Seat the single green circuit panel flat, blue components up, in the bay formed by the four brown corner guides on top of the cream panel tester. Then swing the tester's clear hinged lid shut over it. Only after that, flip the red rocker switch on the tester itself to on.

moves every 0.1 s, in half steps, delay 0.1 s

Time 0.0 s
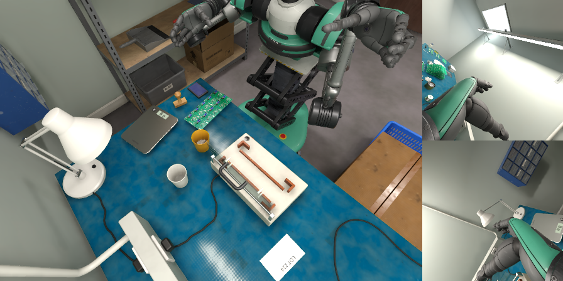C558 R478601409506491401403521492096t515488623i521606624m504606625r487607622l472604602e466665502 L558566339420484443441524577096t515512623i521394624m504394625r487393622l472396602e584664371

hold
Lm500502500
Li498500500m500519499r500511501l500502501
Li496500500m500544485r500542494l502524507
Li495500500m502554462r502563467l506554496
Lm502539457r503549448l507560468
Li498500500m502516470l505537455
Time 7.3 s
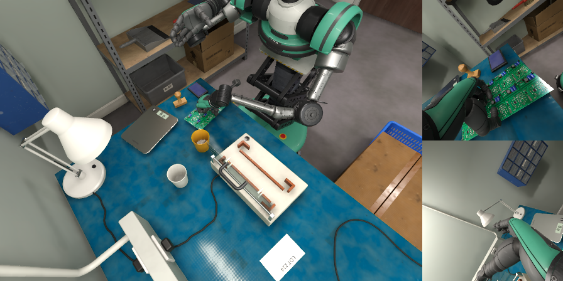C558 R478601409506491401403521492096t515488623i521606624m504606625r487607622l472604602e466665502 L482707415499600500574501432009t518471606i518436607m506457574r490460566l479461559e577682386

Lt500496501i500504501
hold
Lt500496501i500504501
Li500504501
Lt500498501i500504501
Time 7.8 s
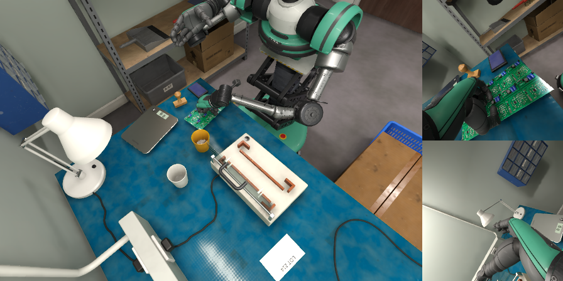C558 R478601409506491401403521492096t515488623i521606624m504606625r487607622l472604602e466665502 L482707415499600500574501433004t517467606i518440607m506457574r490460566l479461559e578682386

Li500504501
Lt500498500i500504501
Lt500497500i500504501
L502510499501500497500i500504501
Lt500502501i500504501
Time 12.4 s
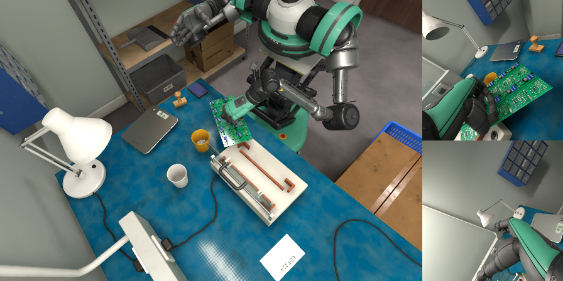C558 R478601409506491401403521492096t515488623i521606624m504606625r487607622l472604602e466665502 L507677377494600501597506524000t517462606i519446607m507455563r490457556l478459551e605676373

L539500435501462502500
L543500425501464502500
L541502419500470500500
L537502417500476500500
L534504415500484500500
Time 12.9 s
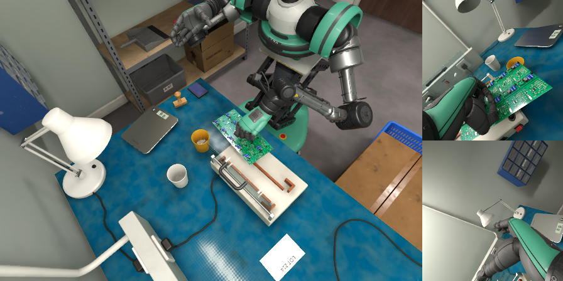C558 R478601409506491401403521492096t515488623i521606624m504606625r487607622l472604602e466665502 L517678359492600499584507554000t517462606i519446607m507455563r490457556l478459551e615674373

L532504416500490500500
L526506425
L522508434
L517512444
L515514453
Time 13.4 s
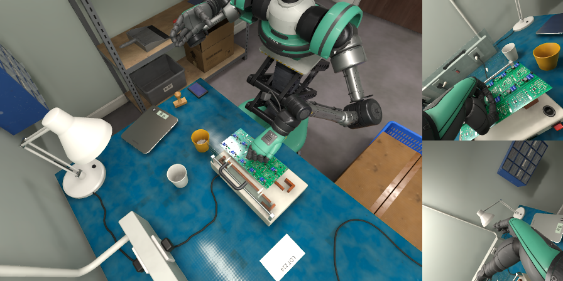C558 R478601409506491401403521492096t515488623i521606624m504606625r487607622l472604602e466665502 L524679339492600499579507561000t517462606i519446607m507455563r490457556l478459551e621672373

L512512466
L508508479
L502504489
L501502494498500501500
L502500499
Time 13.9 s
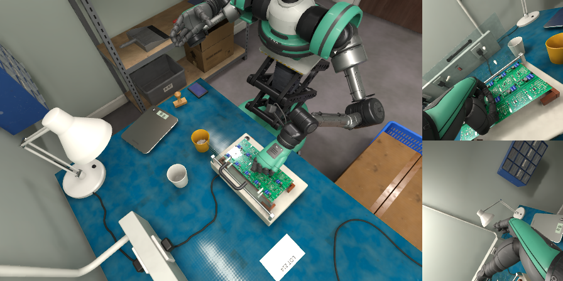C558 R478601409506491401403521492096t515488623i521606624m504606625r487607622l472604602e466665502 L527683330492600499579507561000t517462606i519446607m507455563r490457556l478459551e622671373

L502500499
hold
hold
hold
L497506499
L494512499
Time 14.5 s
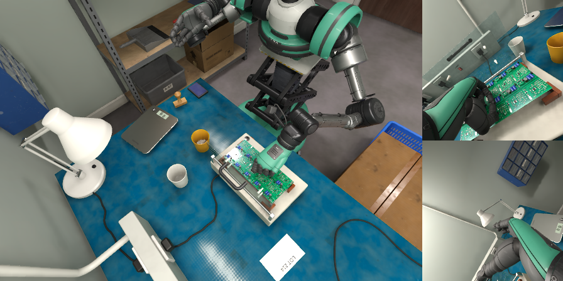C558 R478601409506491401403521492096t515488623i521606624m504606625r487607622l472604602e466665502 L527683330492600498579508560000t517462606i519446607m507455563r490457556l478459551e622671373

L493518500502500499500
L494518499
L496516498
L500514500
L501514502
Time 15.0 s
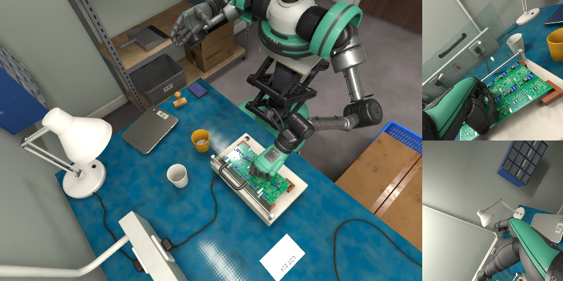C558 R478601409506491401403521492096t515488623i521606624m504606625r487607622l472604602e466665502 L525688330492600499579507560000t517462606i519446607m507455563r490457556l478459551e622673374

L500514500
L500514500
L500514500
hold
hold
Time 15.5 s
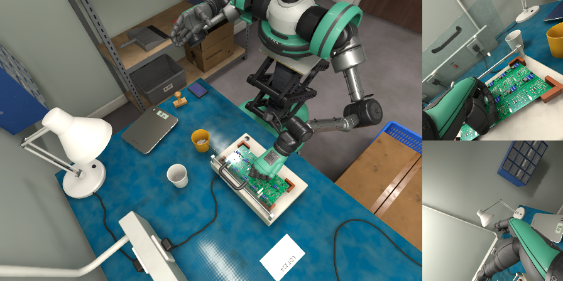C558 R478601409506491401403521492096t515488623i521606624m504606625r487607622l472604602e466665502 L525691330492600499579507561000t517462606i519446607m507455563r490457556l478459551e623674374

hold
Lt502486491i503514490
Lt501495497i501505497
L501498502t500501500i500499500
L502494503t500502500
L504484502t500502500i500498500
L504472502t500502500i500498500
L507456503497498499500t500504500i499495500m500501502r500501501l500501501
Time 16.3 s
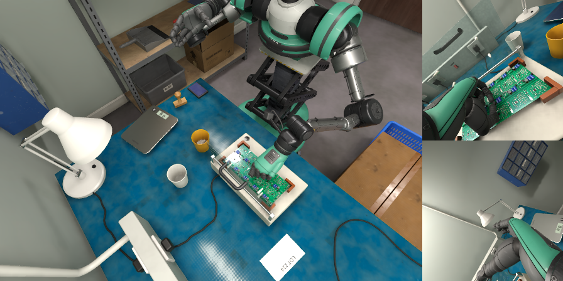C558 R478602409506491401403521492096t515488623i521606624m504606625r487607622l472604602e466665502 L526689330492600499579507561000t517464606i519444608m507455563r490457556l478459551e623674374

L508448505494494499500t500503500m500501505r500501502l501503503
L509452504494494499500m500500506r500502506l500502505
L507464503494496499500m500500506r500501504
L504478502497498499500m500501505l500500502
Lm500501504r500502503l501499503
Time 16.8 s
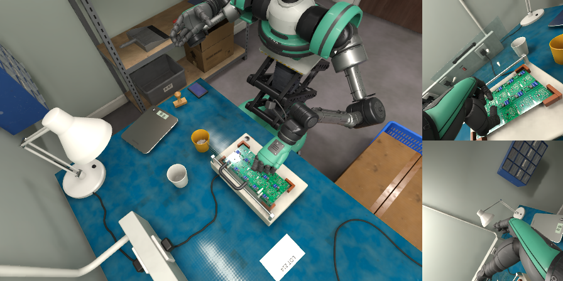C558 R478601409506491401403521492096t515488623i521606624m504606625r487607622l472604602e466665502 L527679331493600494577509563005t517468606i518439608m507456570r490459561l478461555e622670372

Lm500500503r500502503
Lr500501503l500500503
Li500499500r500499502
Lt501503505i499495506m499500505r500499502
Lt500515515i497482516m499499520r500503512l501501504
Lt501531518i499468516m497478542r498489541l501500525
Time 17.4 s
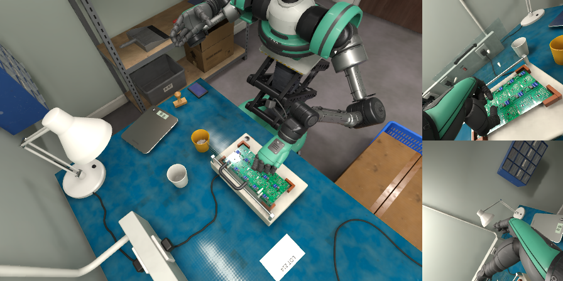C558 R478601409506491401403521492096t515488623i521606624m504606625r487607622l472604602e466665502 L528678331493600495577509563006t518468607i518437610m506456575r490460565l478461559e622670372

Lt498536511i502465508m497445544r497459554l498478546
Lt499527502i504479501m497448527r497433539l491443539
Lt497514498i505489498m501463507r500453515l492441516
Lt498506499m501483500r501477500l496464498
Lr500489498l501486495
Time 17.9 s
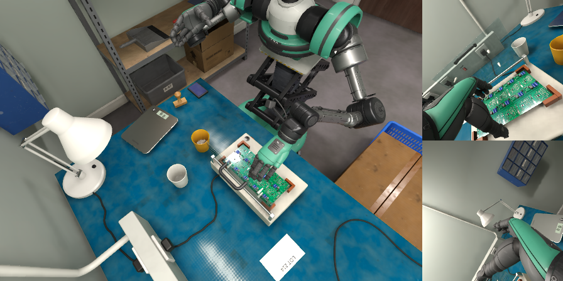C558 R478601409506491401403521492096t515488623i521606624m504606625r487607622l472604602e466665502 L528678331493600495577509563094t516509624i519398625m503402626r487404624l472412608e622670372

Lt500501500
L500496500t500498501i500502501m500502500r500501499l501504502
L501486494500498504500t500492501i500508500m500509499r500510500l500505503
L501474487499498510500t500489501i500511500m500511499r500512500l500505503
L502460480500498514500t500488501i500511500m500512500r500512500l500507503
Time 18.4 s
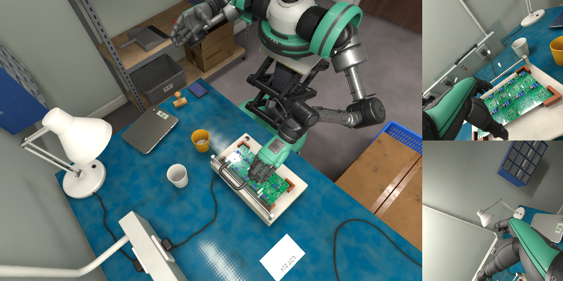C558 R478601409506491401403521492096t515488623i521606624m504606625r487607622l472604602e466665502 L528677330492600495577509564095t515509624i521400626m504398625r488400622l473403606e622670372

L501452476500498519500t500488500i500511500m500513501r500511500l500510503
L503446475500496519500t500489500i500512500m500512500r500512500l500510502
L503446475500496519500t500489500i500511500m500512500r500512500l500511500
L502446473498496520500t500489500i500512500m500512500r500512500l500510500
L502448473500498522500t500490500i500512500m500512500r500512500l500510500
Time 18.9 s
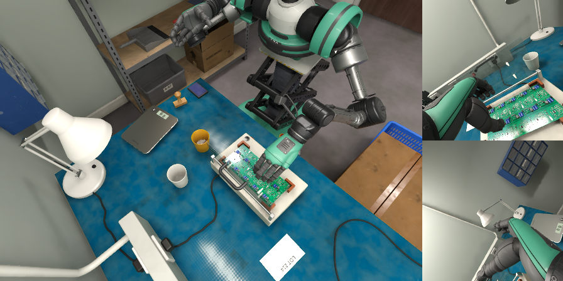C558 R478601409506491401403521492096t515488623i521606624m504606625r487607622l472604602e466665502 L527665324477597494573521566056t515490625i521419626m504418625r488419622l473418610e622668371

L503448472500496522500t500491500i500506500m500511500r500505500l500504500
L502448473498496520500t500491500i500505500m500505500r500505500l500504500
L498450468499496517500t500496500i500503500m500503500l500504500
L495456463499498517500t500496500
L493464459496498517500t500494498i500504499m500503499
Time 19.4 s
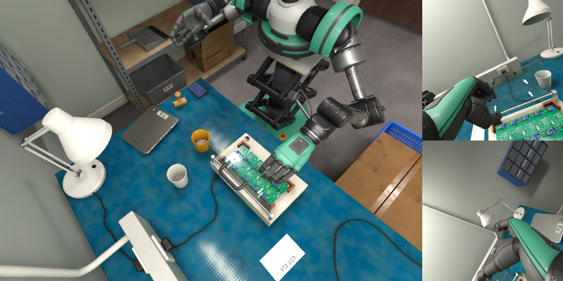C558 R478601409506491401403521492096t515488623i521606624m504606625r487607622l472604602e466665502 L527652316461592493566534568030t515476625i521432626m504431625r488431622l472428609e620667370

L491472456495496515500t500498500i500501500m500501500
L489478453496496512500i500499500
L486486452495496510500
L485496450494496509500i500499500
L485506455495498508500
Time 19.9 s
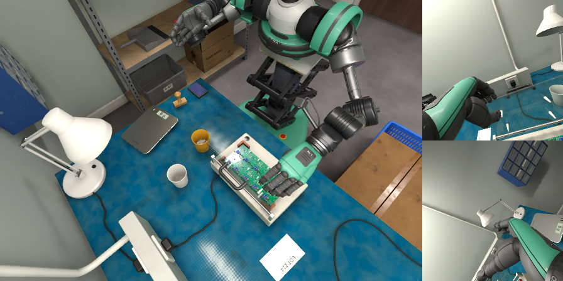C558 R478601409506491401403521492096t515488623i521606624m504606625r487607622l472604602e466665502 L524645304450586489559543568026t515474625i521433625m504433625r488432622l472430609e614666368

L490516466496498505500
L496524479
L499530491498498501500
L502532499
L502532503498500501500
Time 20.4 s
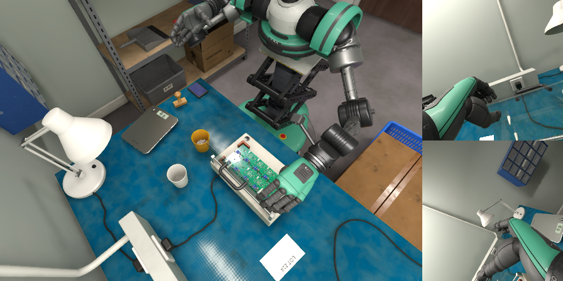C558 R478601409506491401403521492096t515488623i521606624m504606625r487607622l472604602e466665502 L521649296447584486557547568026t515474625i521432625m504433625r488432622l472430609e611667369

L502526503
L503514501
hold
hold
hold
